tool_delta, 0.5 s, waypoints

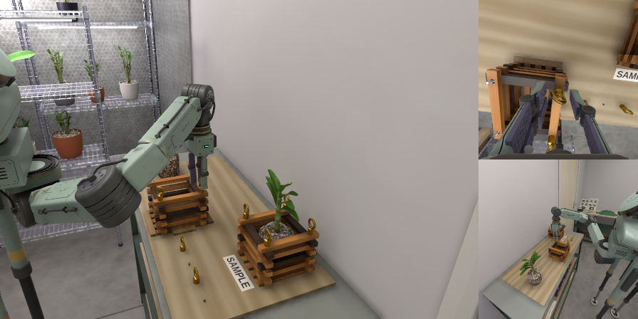R -105 467 890, 0 100 0, 50 0 -86, 36. Base. Camera 1454, 1 41 91, 100 -2 0

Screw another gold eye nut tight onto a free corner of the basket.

R499500500500500362500 B500500500
